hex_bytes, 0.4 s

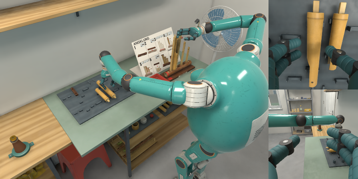R 285 564 1127, -82 -2 -57, -57 -2 82, 46, tips 0 -32 145, 12 31 147, -12 31 147. L -195 873 1031, -1 100 -2, -78 -2 -63, 41, tips 0 30 145, 12 -28 147, -12 -28 147. Base. Camera 961, -1 66 75, 100 2 0

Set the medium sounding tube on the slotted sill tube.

7F88038088027F5801A24800800800800800800800800800801804852800800800ACB800800800800800800800800800800800800
